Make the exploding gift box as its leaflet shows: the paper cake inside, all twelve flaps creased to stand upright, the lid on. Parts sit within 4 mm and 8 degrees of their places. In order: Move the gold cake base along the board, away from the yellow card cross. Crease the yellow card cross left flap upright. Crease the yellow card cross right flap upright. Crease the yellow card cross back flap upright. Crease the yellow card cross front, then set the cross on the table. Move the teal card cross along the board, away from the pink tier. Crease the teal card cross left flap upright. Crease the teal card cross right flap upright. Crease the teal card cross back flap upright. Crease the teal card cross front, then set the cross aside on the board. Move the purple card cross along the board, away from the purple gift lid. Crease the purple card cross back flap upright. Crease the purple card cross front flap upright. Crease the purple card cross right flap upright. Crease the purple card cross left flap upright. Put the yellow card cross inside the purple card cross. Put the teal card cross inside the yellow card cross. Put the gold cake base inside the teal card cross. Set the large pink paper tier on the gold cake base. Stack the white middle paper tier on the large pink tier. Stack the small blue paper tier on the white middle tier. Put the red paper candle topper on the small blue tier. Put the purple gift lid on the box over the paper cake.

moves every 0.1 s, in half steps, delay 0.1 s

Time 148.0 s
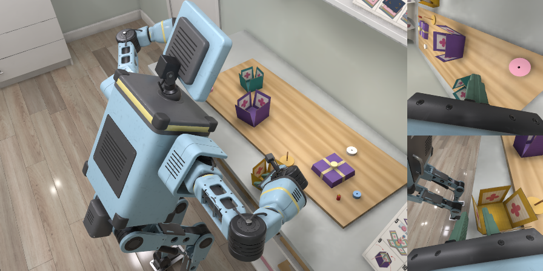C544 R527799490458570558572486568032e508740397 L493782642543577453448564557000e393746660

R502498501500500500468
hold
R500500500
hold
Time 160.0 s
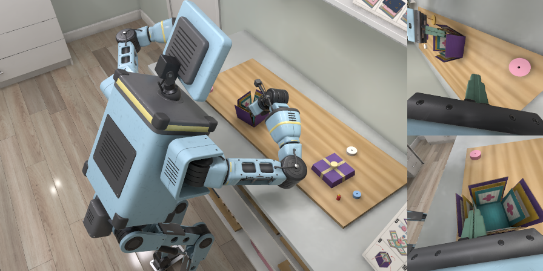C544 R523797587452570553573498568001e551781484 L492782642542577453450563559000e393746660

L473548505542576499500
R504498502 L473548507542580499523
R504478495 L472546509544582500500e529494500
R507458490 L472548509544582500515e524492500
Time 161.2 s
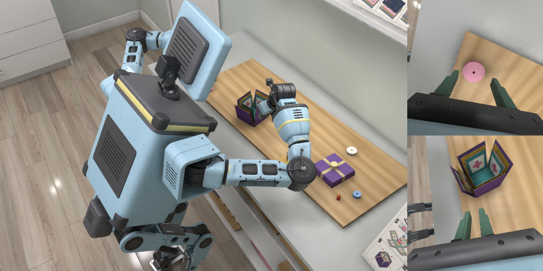C544 R538787562475588539589506545018e555767470 L479806647500600501574499568070e403746661

R554502395461534484500
R552506396461534484500
R549522397463532485500
R546536404466528487500e492488455
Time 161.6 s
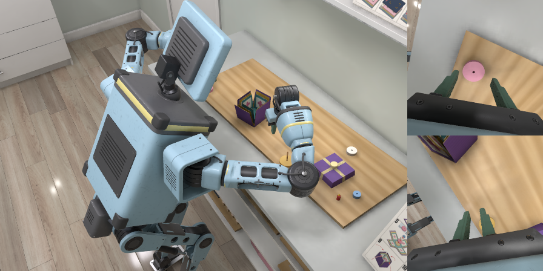C544 R549788539492598516598504520022e555759458 L479806647500600500573499568070e403746661

R535542428476520491500e492496464
R523540453483514494500
R510526478
R503510493
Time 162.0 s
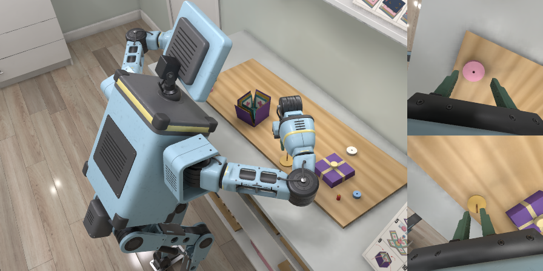C544 R556796525499600500600501505022e554759450 L479806647500600500573499568070e403747661

hold
hold
R501514498 L495514502
R500528496 L490528502
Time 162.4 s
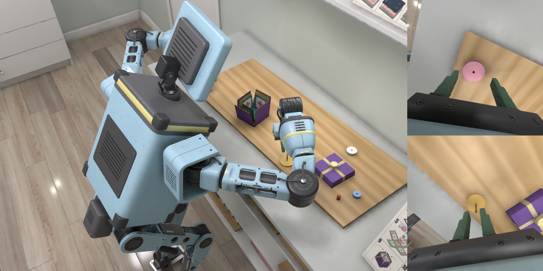C544 R556797525500600500600500505022e553759449 L479806647500600500573499568070e403747661

R500534496 L491534500
R498532499 L496530500
R500520500 L500520500
hold
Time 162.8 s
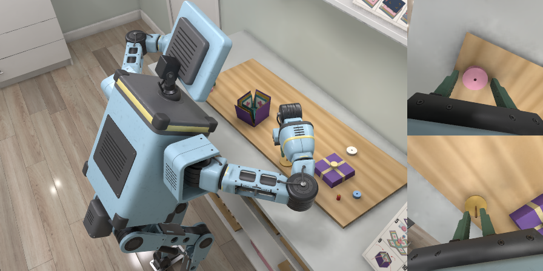C544 R556804524499600500600501506022e553762448 L477813647500600500573500568070e402749661

R500500500 L500500500
R500500500500500500497 L500500500500500500497
L500500500
R500500500500500500497 L500500500500500500497
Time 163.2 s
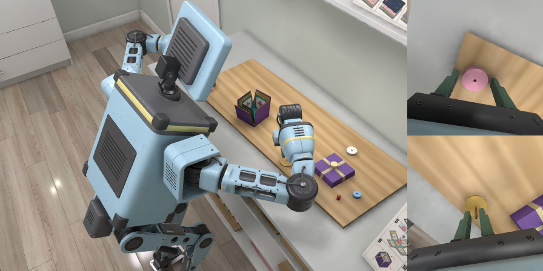C544 R556804524500600500600500506019e553762448 L477813648500600500573499568067e402749661

L500498500500500500497
R500500500500500500497
L500500500500500500497
R500500500500500500497
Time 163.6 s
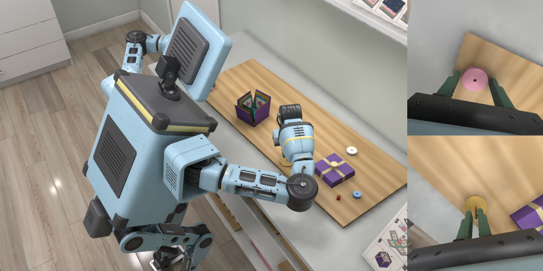C544 R556804524500600500600500506013e553762448 L477813648500600500573499568061e402749661

L500500500500500500497
R500500500500500500497
L500500500500500500497
R500500500500500500497
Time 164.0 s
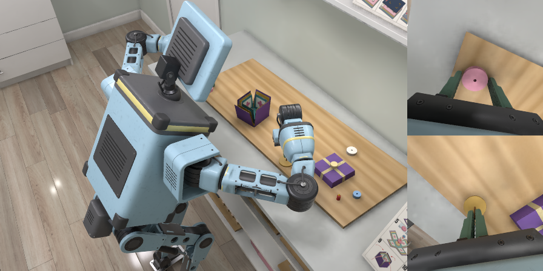C544 R556804524500600500600500506004e553762448 L477813648500600500573499568055e402749661

L500500500500500500497
hold
R500500500500500500506 L500500500500500500497
hold
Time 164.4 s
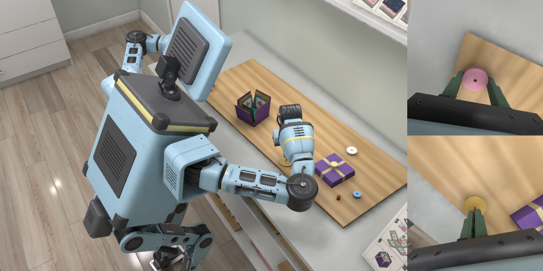C544 R556804524500600500600500506003e553762448 L477813648500600500573499568052e402749661

L500500500500500500497
hold
R500500500500500500506 L500500500500500500497
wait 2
R499478502
R498456505
R494432517500494500500e509466528
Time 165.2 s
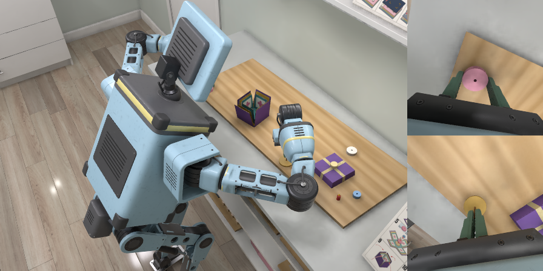C544 R556802524500600500600500506004e553762448 L477813648500600500573499568052e402750661

R490420531500486500500e511442538
R485418548500482500500e511422549
R481426562498480499500e508416561
R475444579500474500500e506438579
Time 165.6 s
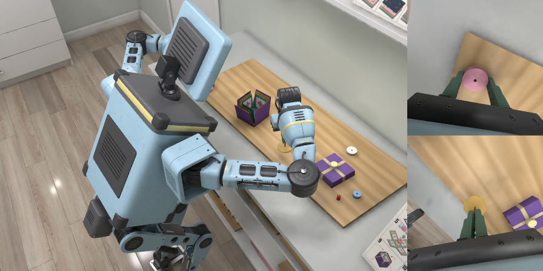C544 R554786530499600500599501514004e555750455 L477813647500600500573499568052e402749661

R471466592500468500500e503464591 Le500500500
R469488598500468500500e496466595
R468496600500468500500e490468594
R469498598502470501500
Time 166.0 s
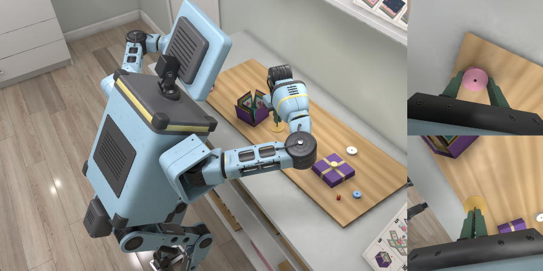C544 R548778549499600500594501535004e555739475 L477813648500600500573499568052e402749661

R470500600502470501500
R470498600501470498500
R468500600501470498500
R471500588501474498500
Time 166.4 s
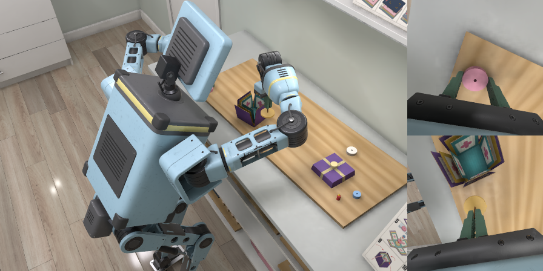C544 R542778571499600499583501556004e551737496 L477813647500600500573499568052e402749661

R479500572502478501500
R489500539502486501500
R497500512
hold
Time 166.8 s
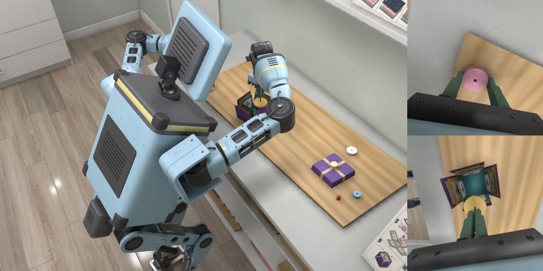C544 R537778586499600500573501568004e545737511 L477813648500600500573499568052e402749661

R500500500
R498502504
R489502515
R477500527
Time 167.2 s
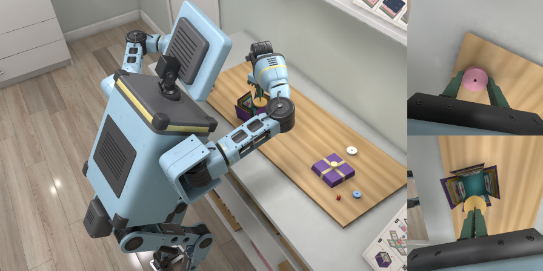C544 R537778587499600500573500568004e544737511 L477813648500600500573499568052e402749661

R471500535
R471502535
R480510524
R491520509
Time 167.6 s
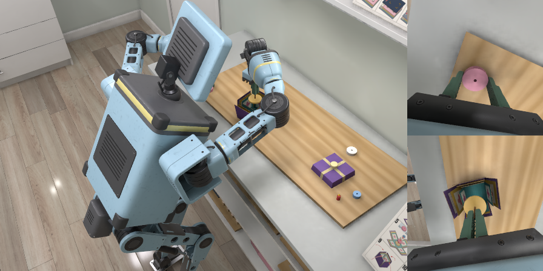C544 R531778593499600500573501568004e540737518 L477813648500600500573499568052e402749661

R500530500
R501538498
R500548500
R500558500
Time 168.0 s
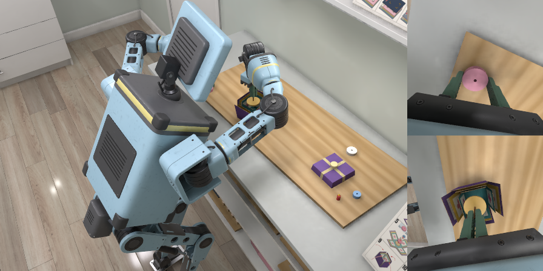C544 R530784594499600500573500568004e540740519 L477813647500600500573499568052e402749661

R502562501
R500560500
R500550500
R500536500
